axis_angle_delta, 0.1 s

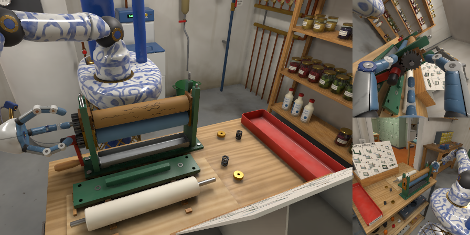R 419 -191 162, 0 100 0, 87 0 49, 66, tips 0 -41 147, 36 21 147, -35 20 147. Base. Camera 987 -124 519, -77 34 -54, 39 92 2

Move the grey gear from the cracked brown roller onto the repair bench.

position: 0.0 1.7 0.1; rotation: -0.94 -0.29 -0.19 0.1; gripper: 5.7; thumb: 0.0 0.5 0.0; index: -0.5 -0.3 0.0; middle: 0.5 -0.3 0.0
base: 0.0 0.0 0.0
